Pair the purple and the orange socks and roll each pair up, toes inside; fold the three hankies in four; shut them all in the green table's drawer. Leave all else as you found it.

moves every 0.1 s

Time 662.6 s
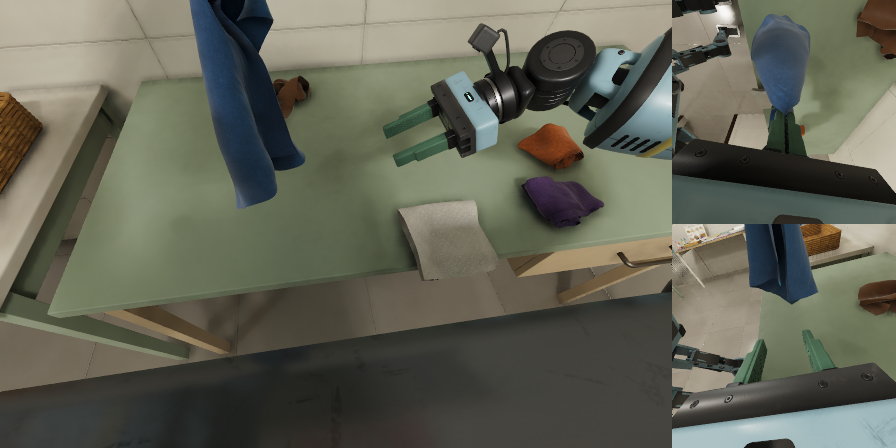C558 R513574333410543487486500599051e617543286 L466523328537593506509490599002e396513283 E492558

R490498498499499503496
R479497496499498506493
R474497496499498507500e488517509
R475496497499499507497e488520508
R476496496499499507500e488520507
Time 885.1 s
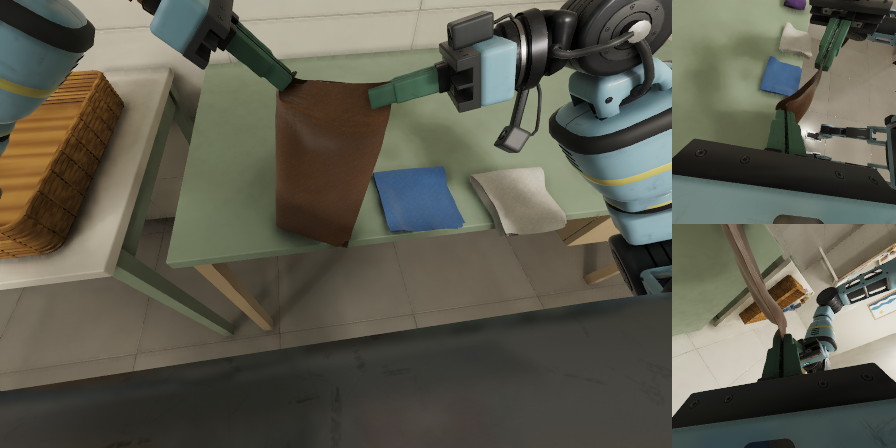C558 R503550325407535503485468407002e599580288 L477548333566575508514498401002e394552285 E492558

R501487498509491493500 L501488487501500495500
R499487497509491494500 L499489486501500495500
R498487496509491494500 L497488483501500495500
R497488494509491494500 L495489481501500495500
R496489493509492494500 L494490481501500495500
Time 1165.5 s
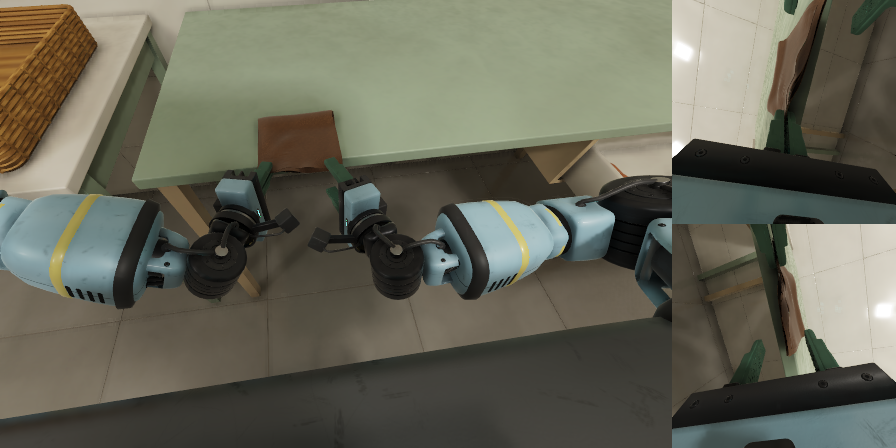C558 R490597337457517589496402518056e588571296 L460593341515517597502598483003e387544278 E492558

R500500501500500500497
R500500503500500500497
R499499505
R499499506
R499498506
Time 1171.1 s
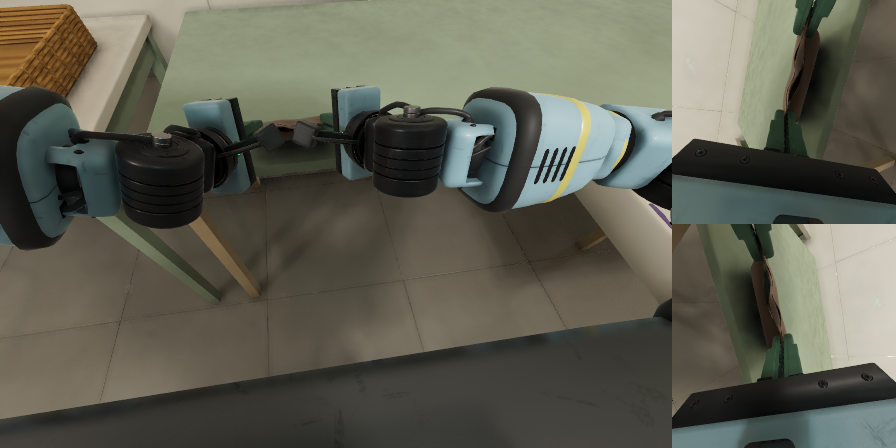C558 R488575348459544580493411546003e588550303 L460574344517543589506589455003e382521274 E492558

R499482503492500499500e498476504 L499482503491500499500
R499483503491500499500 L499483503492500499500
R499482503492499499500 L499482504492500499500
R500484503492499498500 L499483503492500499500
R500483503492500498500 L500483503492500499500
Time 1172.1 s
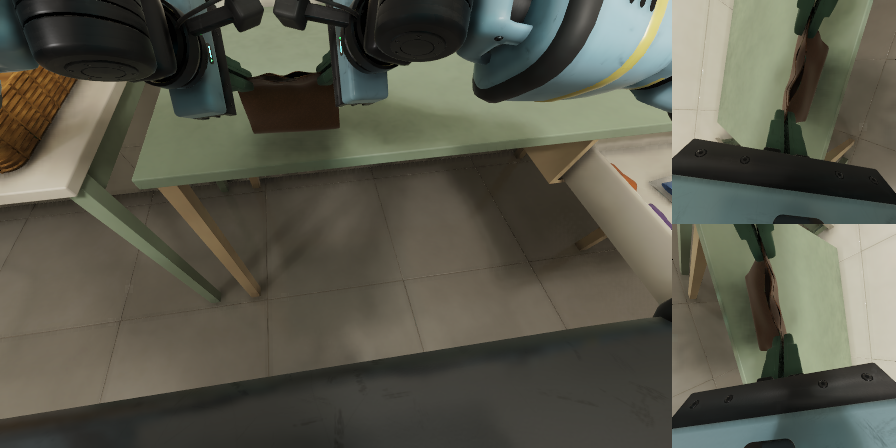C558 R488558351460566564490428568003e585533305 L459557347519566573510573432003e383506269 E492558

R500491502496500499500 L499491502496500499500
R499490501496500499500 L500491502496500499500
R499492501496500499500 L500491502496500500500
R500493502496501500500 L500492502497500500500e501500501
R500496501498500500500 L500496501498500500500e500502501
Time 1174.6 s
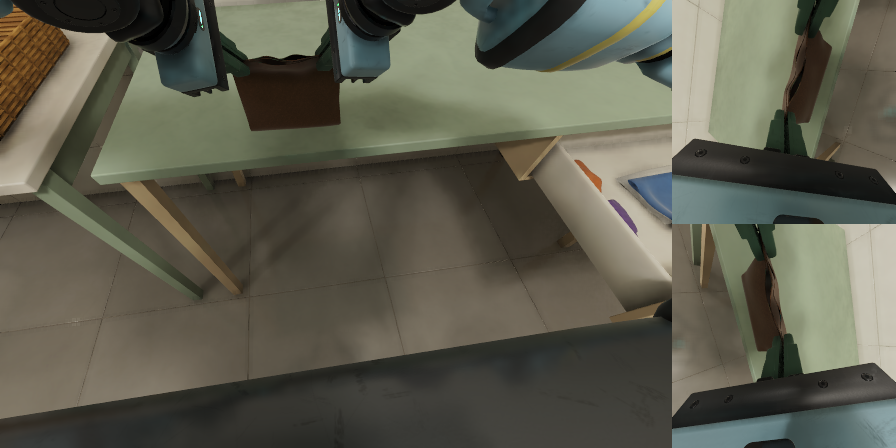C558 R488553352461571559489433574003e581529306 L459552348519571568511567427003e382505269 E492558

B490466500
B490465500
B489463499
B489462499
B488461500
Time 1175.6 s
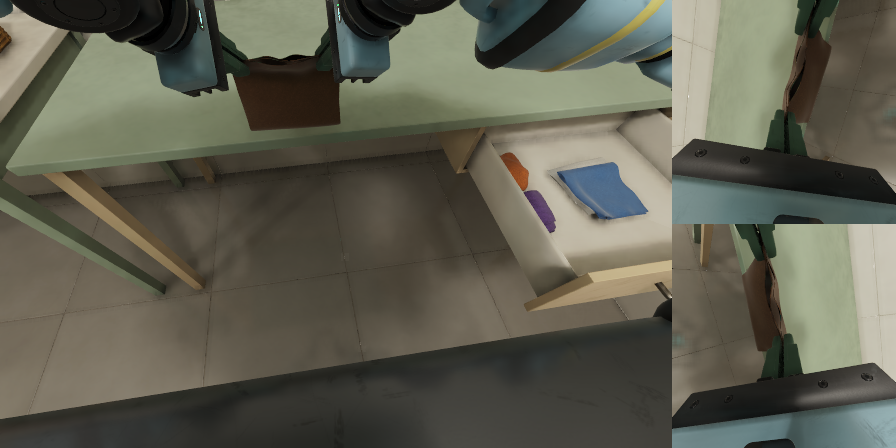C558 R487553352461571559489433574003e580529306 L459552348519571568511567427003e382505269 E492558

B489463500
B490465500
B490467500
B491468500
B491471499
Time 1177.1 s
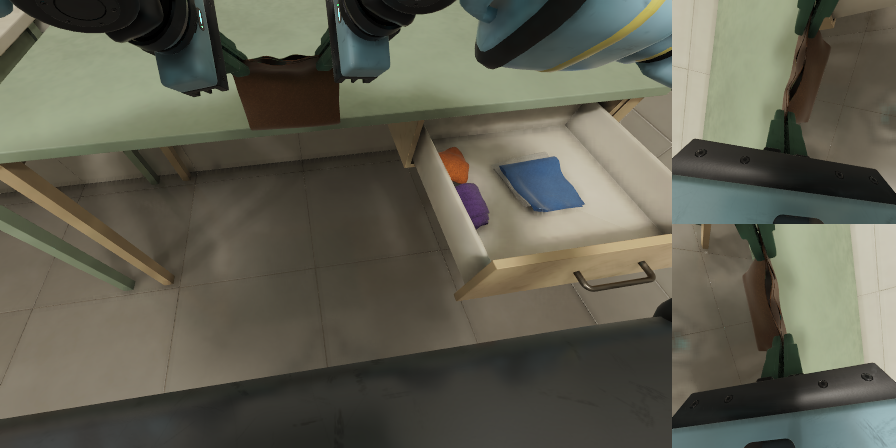C558 R488553352461571559489433574003e583529306 L459552348519571568511567427003e384505269 E492558

B500494500
B500491500
B500488500
B500485500
B500482500
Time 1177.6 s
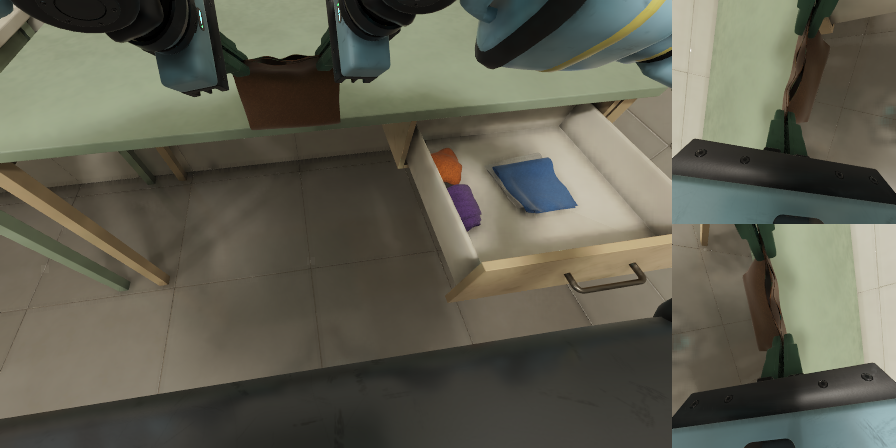C558 R488553352461571559489433574003e583529306 L459552348519571568511567427003e384505269 E492558

B500479500
B500476500
B500474500
B500472499
B500469499
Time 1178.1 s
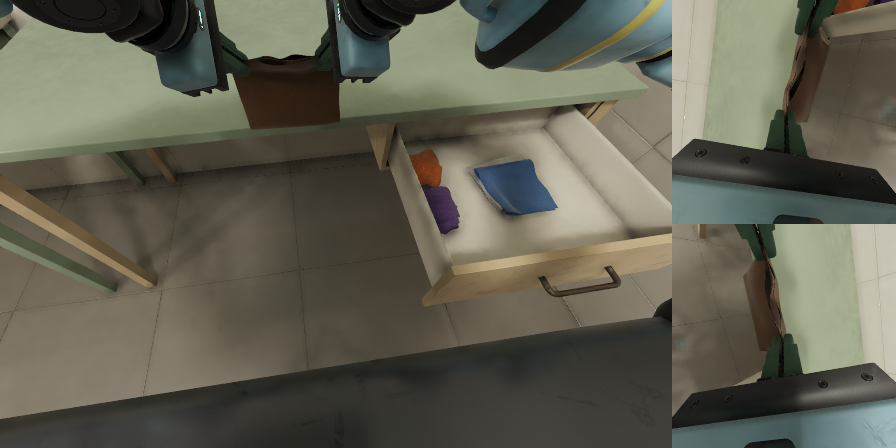C558 R488553352461571559489433574003e581529305 L459552348519571568511567427003e383505269 E492558

B500467500
B500465500
B500464500
B500463500
B500462500
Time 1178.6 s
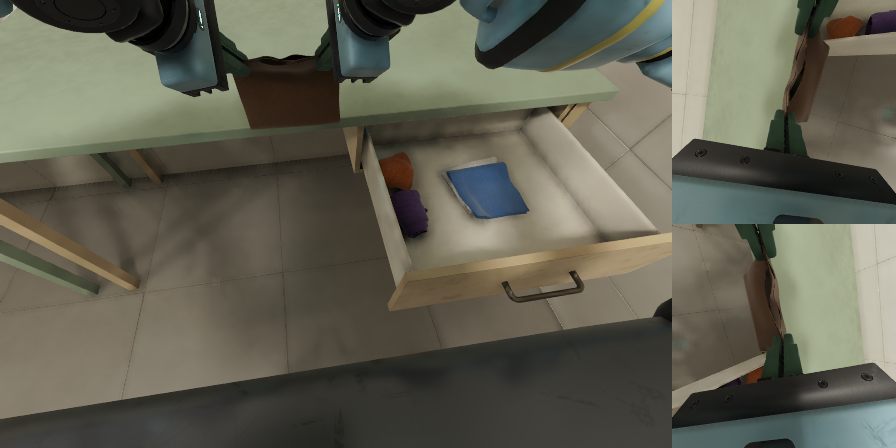C558 R488553352461571559489433574003e580529305 L459552348519571568511567427003e382505269 E492558

B500460500
B500460500
B500460500
B500461500
B500460500
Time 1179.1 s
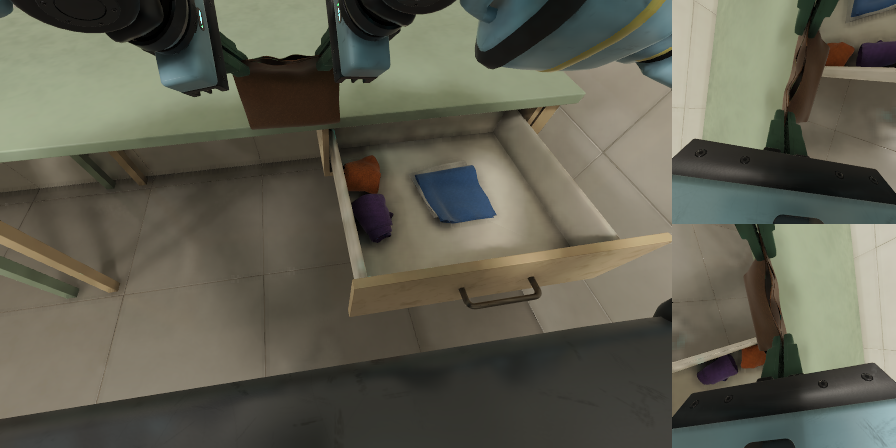C558 R488553352461571559489433574003e580529305 L459552348519571568511567427003e382505269 E492558

B500461500
B500462500
B500463499
B500464499
B500466500
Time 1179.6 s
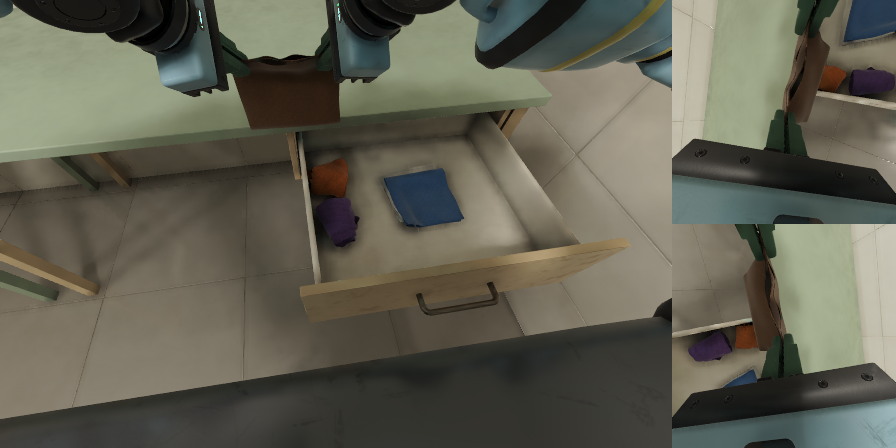C558 R488553352461571559489433574003e582529306 L459552348519571568511567427003e384505269 E492558

B500468500
B500470500
B500472500
B500474500
B500477500
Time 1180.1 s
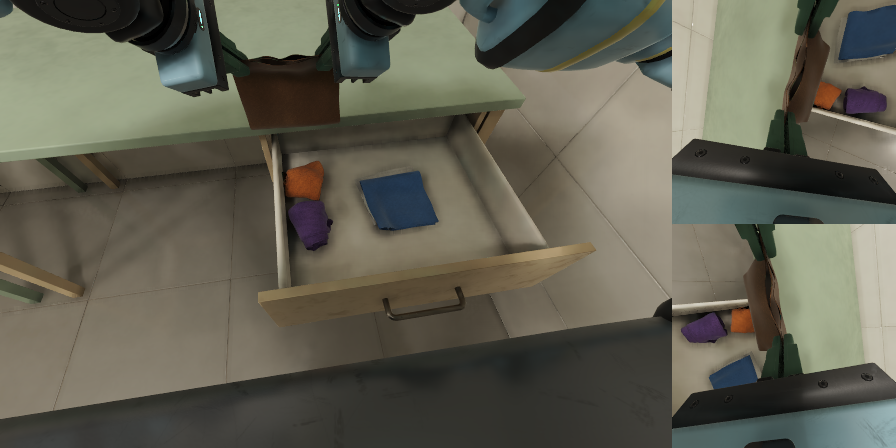C558 R487553352461571559489433574003e581529305 L459552348519571568511567427003e383505269 E492558

B500480500
B500483500
B500485500
B500488500
B500491500
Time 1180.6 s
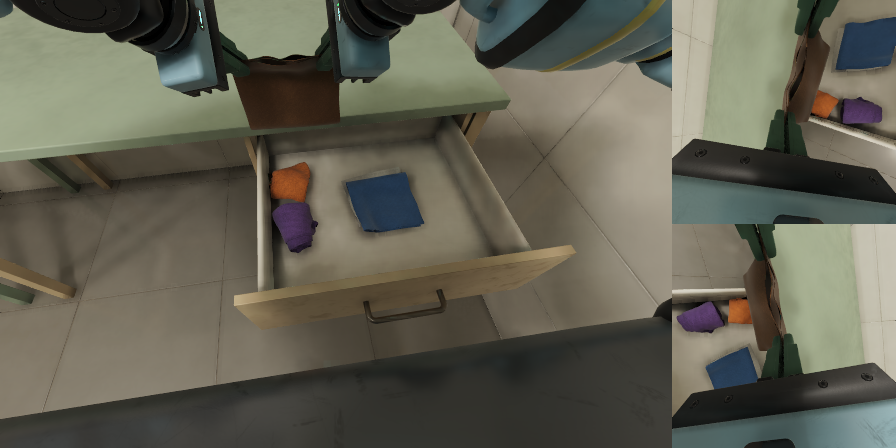C558 R487553352461571559489433574003e582529305 L459552348519571568511567427003e383505269 E492558

B500495500
hold
hold
hold
hold
hold
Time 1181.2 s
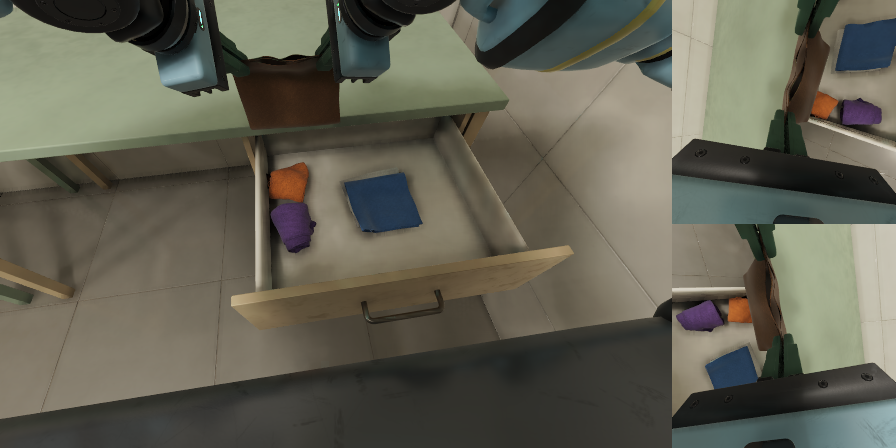C558 R488553352461571559489433574003e582529306 L459552348519571568511567427003e384505269 E492558

R512503504 L512503504
R523507508499500500500 L524507508499500500500
R529510510 L529510509498500500500
R529511509498501500500 L528510509
R527511508 L527511508499500499500e524503515
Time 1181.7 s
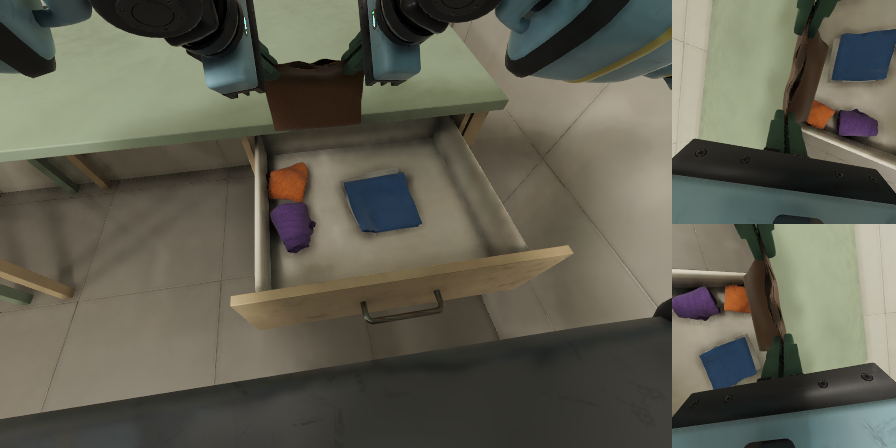C558 R498557356462572558489434575003e591533302 L470555352519572566511566425003e393506276 E492558

R526511507499500499500 L526511507499501499500e524501513
R526513507499500499500 L526512506499501500500e522504512
R525513507 L526514506499500500500e523508513
R525515506498501500500 L525515505499500500500e523508512
R525515505 L525515505499500500500e523508511
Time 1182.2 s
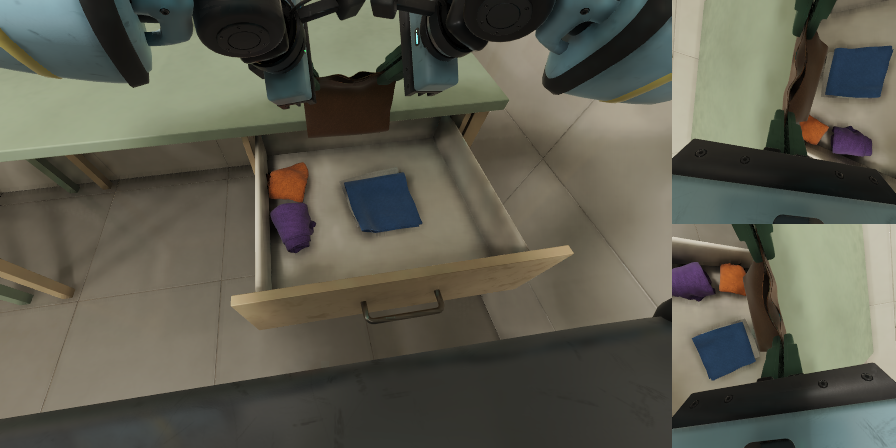C558 R512564359463573557489436576003e602536297 L484562355520573565510564424003e406509283 E492558

R526517504499500500500 L526517504498500499500e523509510
R526518504499499500500 L526518503
R524519503498500500500 L524519502499500500500
R522519503 L523519502499500500500
R519521502 L520521502
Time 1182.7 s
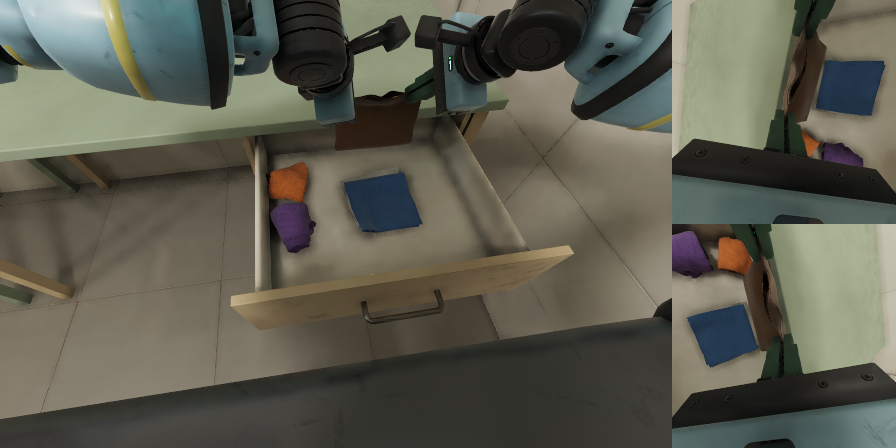C558 R524572361463575555490438577003e611541290 L496571357520575563511563423003e419515288 E492558

R516521502499500500500e510503491 L516520502499500500500
R512522504e506504494 L512521503
R509521506500500500500 L508521505501500500500
R506523507501500500500 L506523507
R505523508502500500500 L505524508502500500500
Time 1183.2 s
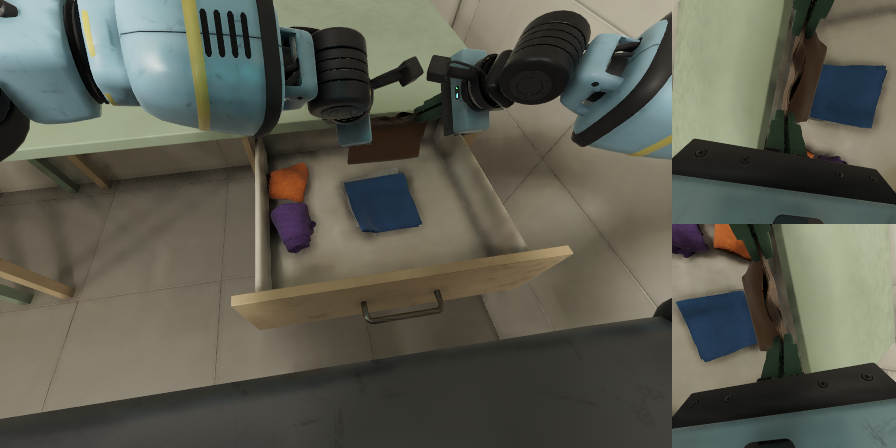C558 R532585364463575555490437577003e614545287 L503584359520575563511563423003e426523291 E492558

R503522509502500500500 L504521509e508513502
R501521509502500500500 L502520509502500500500e507513502
R500518509503500500500 L500518509503500500500e506512502
R500517509504500501500 L499518509504500500500e504511501
R499514510504500501500 L499515510504500501500e503511500
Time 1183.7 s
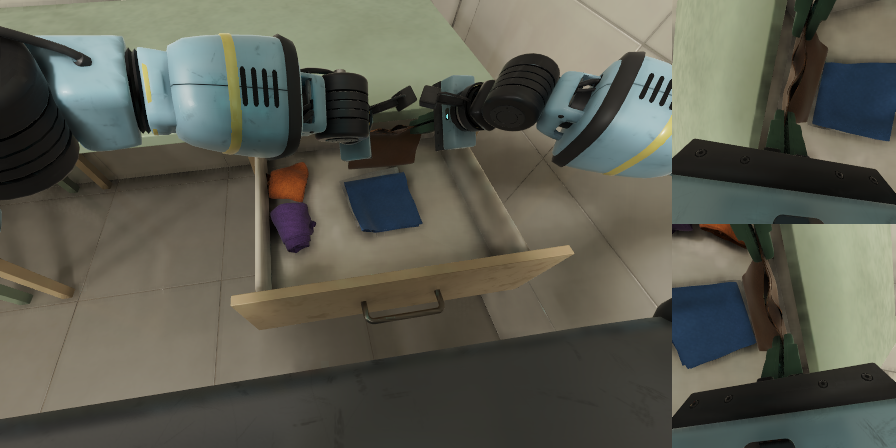C558 R533596368462571559490433574003e613550287 L504594364520571567511567426003e430529292 E492558

R498514510504500501500 L499514510504500501500e505513501
R498508507 L499508506
L499502502
hold
hold
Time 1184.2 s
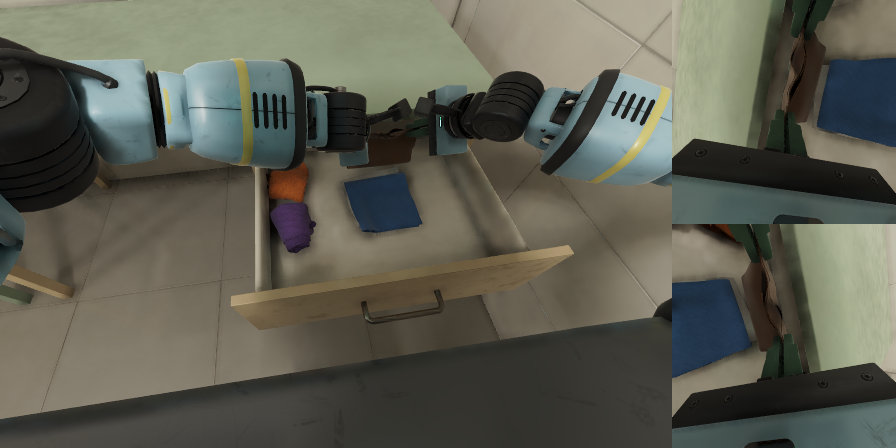C558 R532600371462569562490431571003e611552288 L504598367519569570510569429003e431533292 E492558

hold
hold
hold
hold
hold
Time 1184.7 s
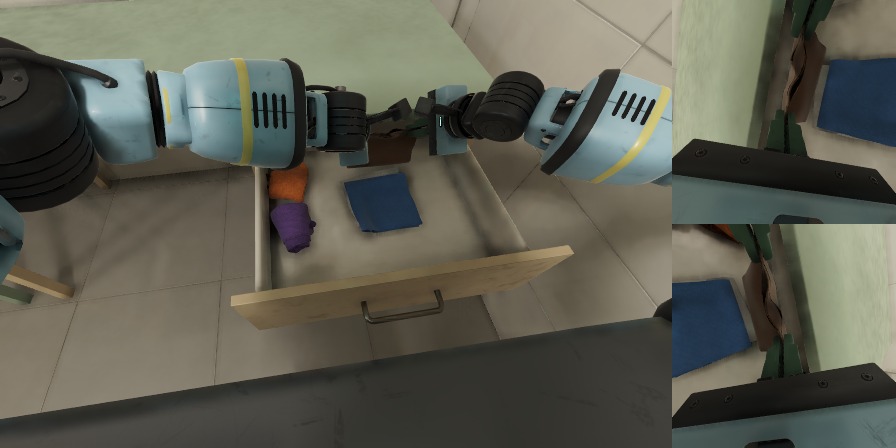C558 R532600371462569562490431571003e611552288 L504598367519569570510569429003e431533292 E492558

hold
hold
hold
R500505499501500500500 L500505499501500500500
R500510498 L500510498
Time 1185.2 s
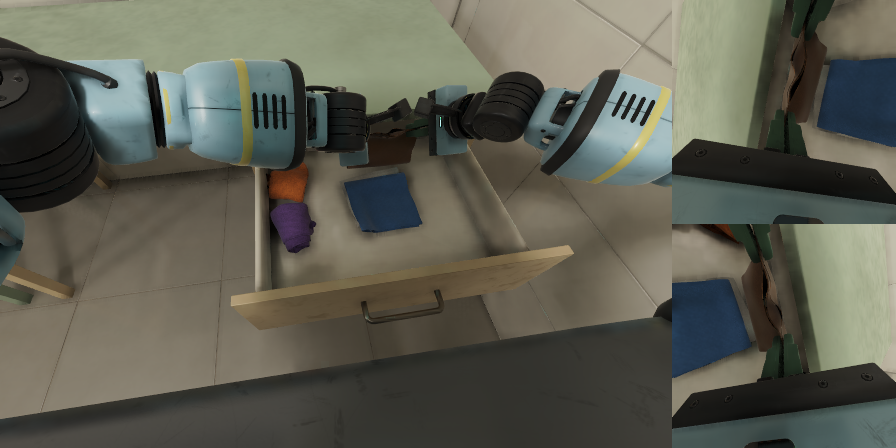C558 R532600371462568562490430571003e611553288 L504599367519569570510570429003e431533292 E492558

R500513497501500500500 L500513497501501500500
R501513495501501500500 L501513495502501500500
R501514493502501500500 L501514493502500500500
R501514492502500500500 L501514492502500500500
R501512492 L501513491
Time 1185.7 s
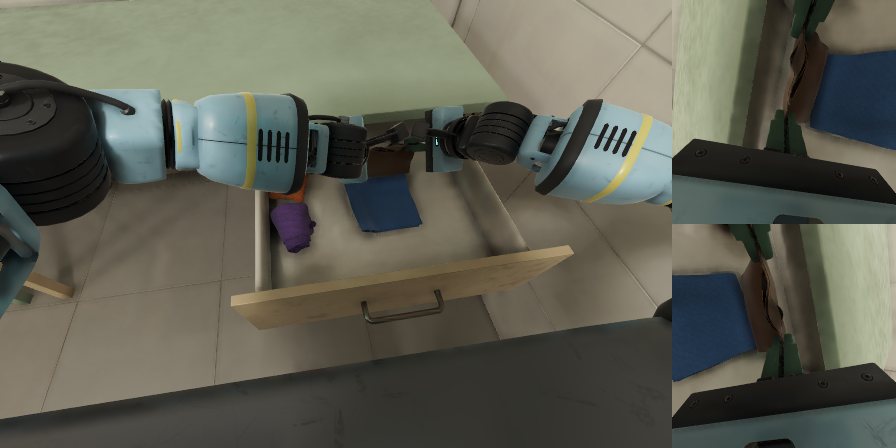C558 R533608368462567564490428569003e612557286 L504606364520566572509572431003e430538292 E492558

R501509492 L501509491
R502507491 L501507490e501500500
R502507490 L501507490
R502508489 L502507489
R502510488 L502510488
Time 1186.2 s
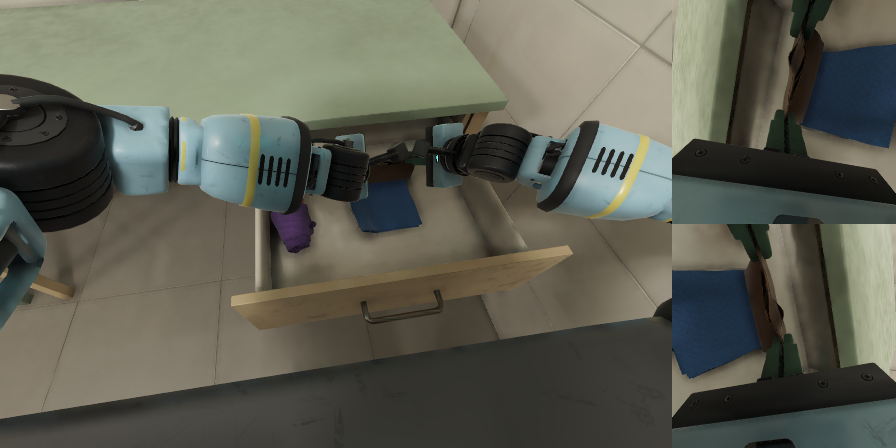C558 R533612363462567564490428569003e614559283 L505611359520566572509572431003e430540292 E492558

R501509488 L502510488
R502510487 L502510487
R502512486499500500500 L502512486498500500500
R502514486497500500500 L502514486496500500500
R502515487495500500500 L502515486495500500500
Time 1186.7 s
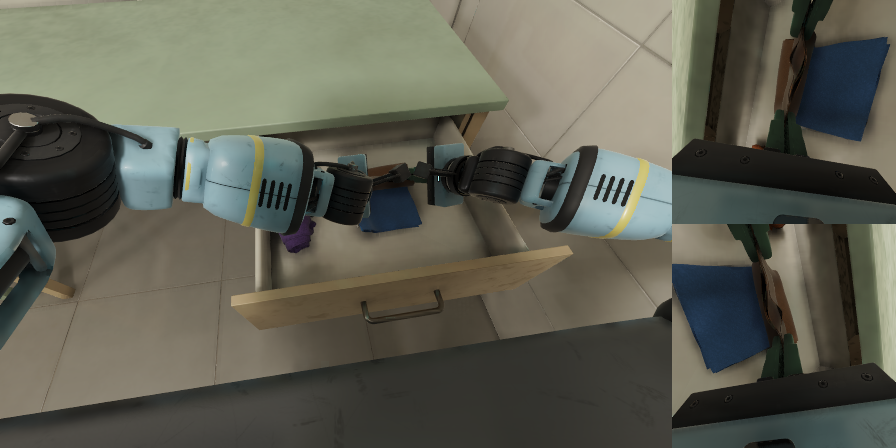C558 R534618356462568563490429570003e617562279 L506617352520568571510570430003e430544292 E492558

R502515488495500499500 L502515487495500499500
R501510492 L501509492
L500503497
hold
hold
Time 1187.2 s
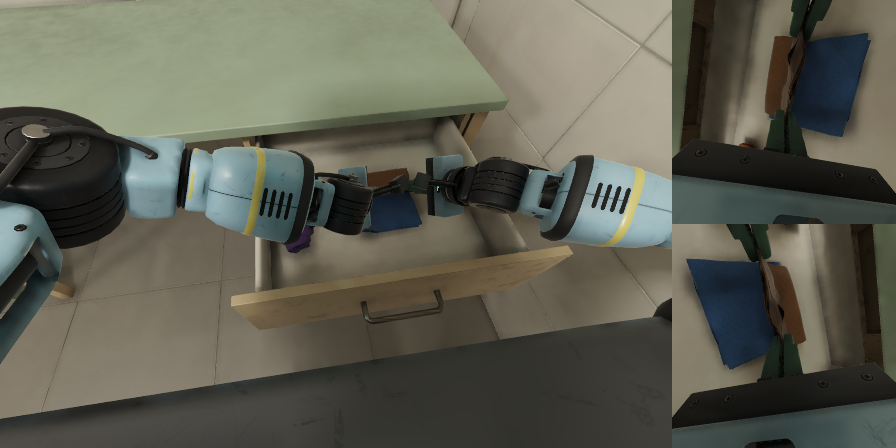C558 R535622352462571560490433573003e617562279 L506621348521571568510567427003e429546292 E492558

R500500500499500500500
R500502498 L500502499499500500500
R500504497498500501500 L501504497498500500500
R501505496498499501500 L501505496498500499500
R501505497498499500500 L501505496498501499500e499499500
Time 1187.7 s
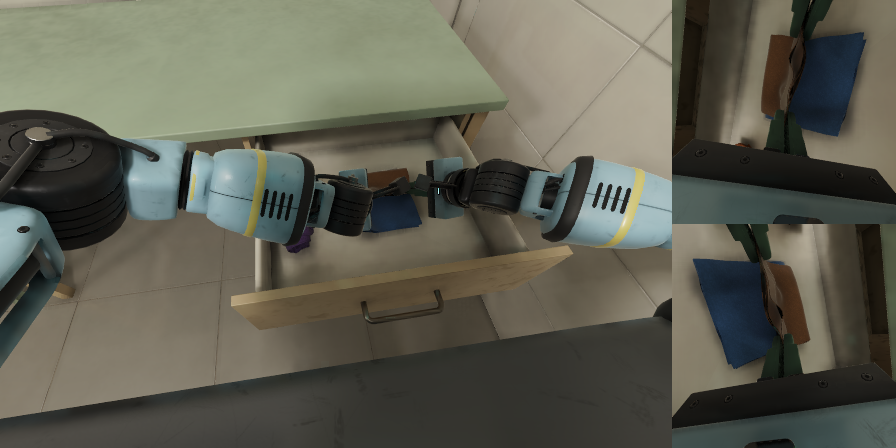C558 R535624351461572558490434575003e617562278 L507623347521572566511566425003e429547292 E492558

R501505496498499500500 L500505496498501499500
R500505496498500501500e500498501 L500505496498500499500
R500505496498500501500 L500505496498500499500
R500505497498499500500 L501505497498501499500
R501506497498499500500 L501505497
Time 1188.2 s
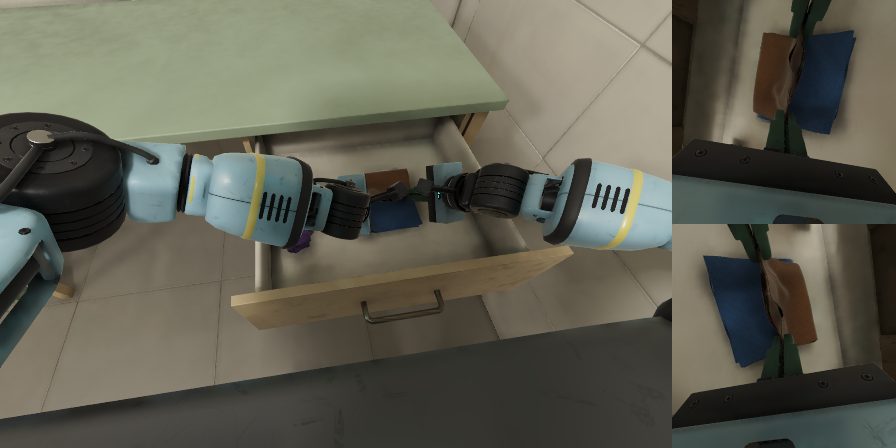C558 R535626349460574555489437577003e618562278 L507625345523574563511563423003e429548292 E492558

R501506497498500501500 L500505497498500499500
R501506496497500501500 L500505496498500499500
R500505496497499500500 L500505497498501499500
R500505497498499500500 L501505497498501499500
R500505497498499500500 L500505497498501499500
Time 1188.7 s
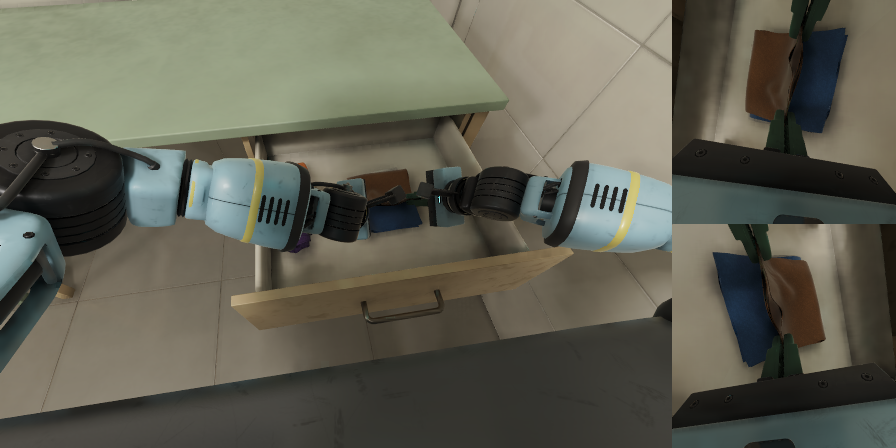C558 R536629347459575552489440579003e618562278 L507628343525575561511560421003e428549291 E492558

R500505496497499501500 L501505496498501499500
R500505497 L500506496498500499500
R501506497498500501500 L500506497497500499500
R500506496497499501500 L500505497497501498500
R500505496497499500500 L501505497
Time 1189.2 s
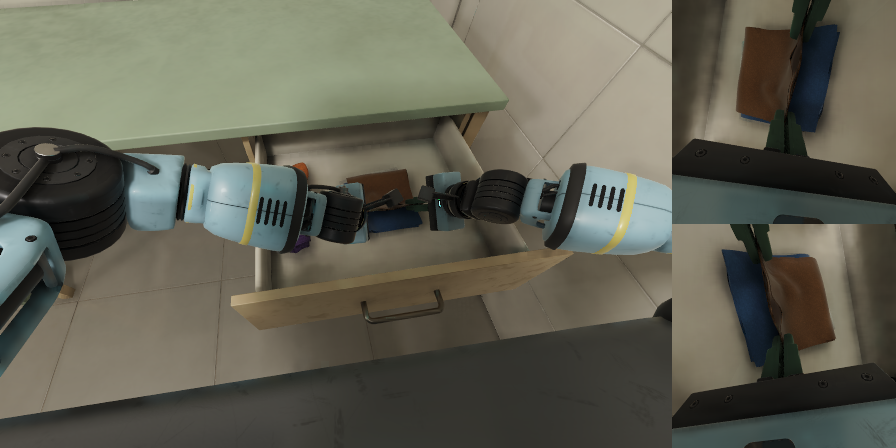C558 R536632345457577548489443582003e618562278 L507631341528577557511556418003e427551291 E492558

R500503498 L501504497499501499500
R501502499499500500500 L501501499499500500500
L500500500
hold
hold
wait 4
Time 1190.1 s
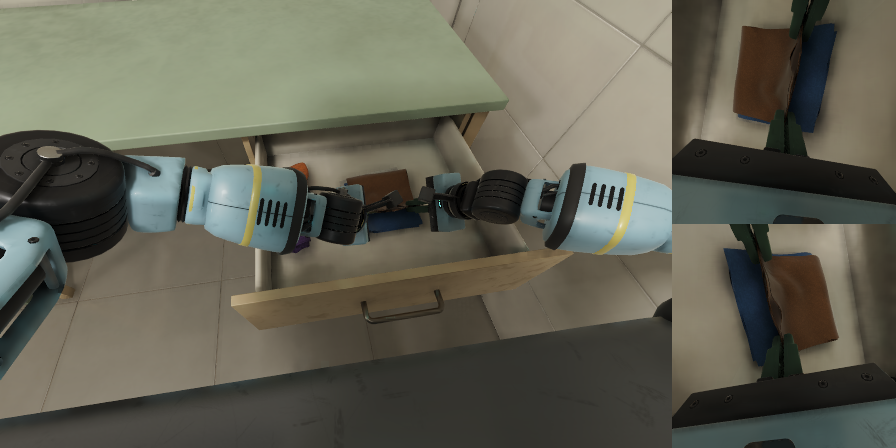C558 R536633345457577547489444582003e618562278 L507631341528578557511556418003e427552291 E492558

R500500499499500500515 L500500499500500500515
R500498497499500499500 L500498497499500500500
R500496494499501498515 L500496494498499501510
R501494491499501498500 L501494492498499502500
R502493489499501497500 L502493489498499502500e504489502
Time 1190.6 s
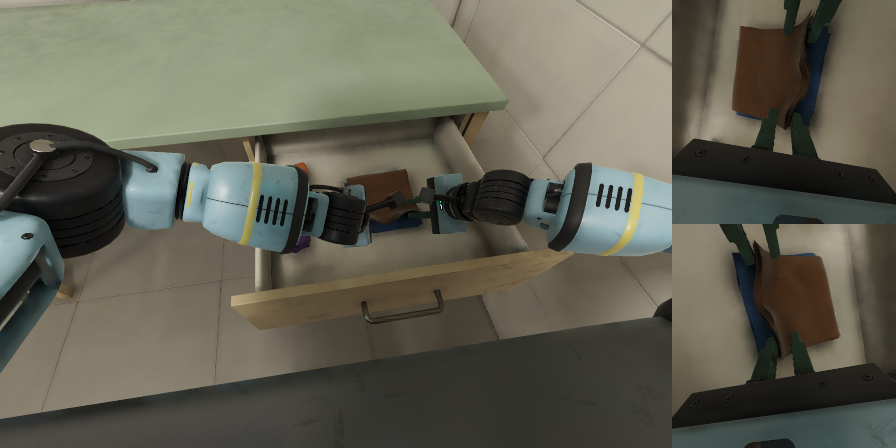C558 R536631342459579546488446583020e619561277 L508630338526579555511554417020e428550291 E492558

R502492489499501498500 L501492488
R501491490499502498503 L501491489499499502503
R500491492 L500491492
R500490495 L501491495499499501500
R500490497500500499500 L499491497
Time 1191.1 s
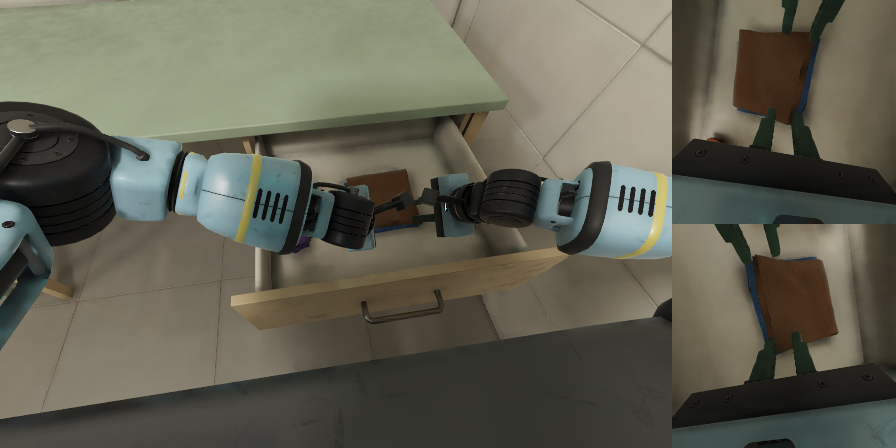C558 R537626338463581546488447584023e621559276 L508625334523581554512553416023e428545292 E492558

R500490497500500499503 L499490497500500501503
R499489497 L499489497
R499489498500501499500 L499488498
R498489499 L499488499500499500500
R498488500500500500504 L499489500500499500503
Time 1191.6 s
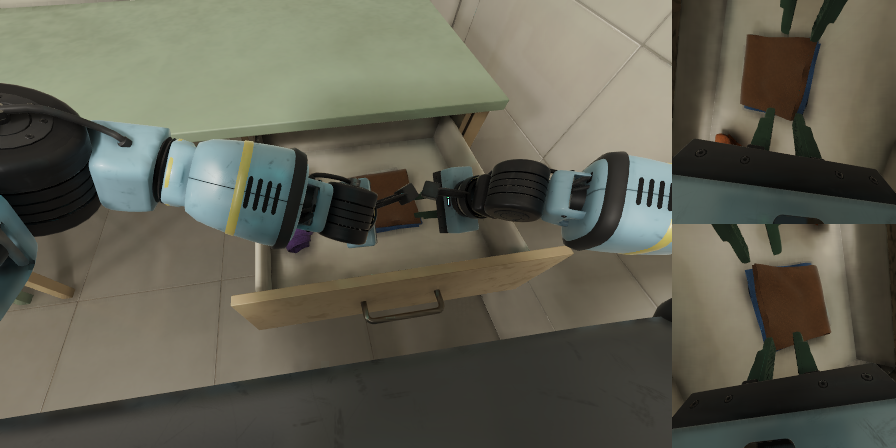C558 R536621336464581546488447584026e621557276 L508619332522581554512553416026e427541292 E492558

R499487501 L499488501
R498487500 L498487501
R498487501501500500500 L498486501501500500500
R498486502501500500503e500492502 L498486502501500500504e498488501
R498486502 L498486503
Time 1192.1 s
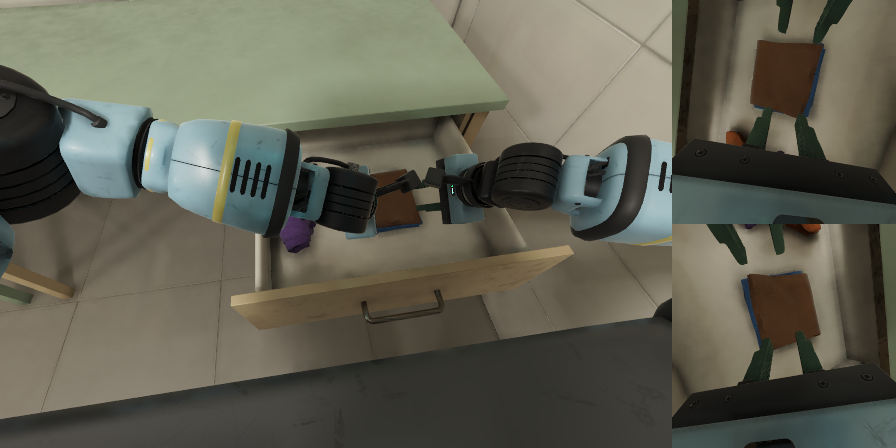C558 R535613337464581547488446584033e622554276 L507612333522580555512554417033e425537292 E492558

R498486502 L498486503
R498486503 L498486503
R498485504501500500500 L498486503
R499491502 L498491502501500500500
R499497500500500500503
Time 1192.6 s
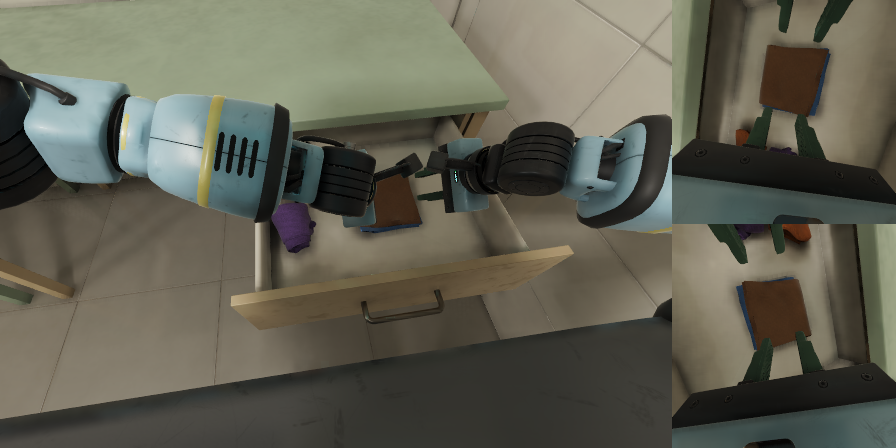C558 R534606339464580547488446583033e621552277 L506605334522580556512555417033e423532292 E492558

hold
hold
hold
hold
R502492504501500500500 L499486489497500500493
R505484508502499500506 L497473478494500500485e492478497
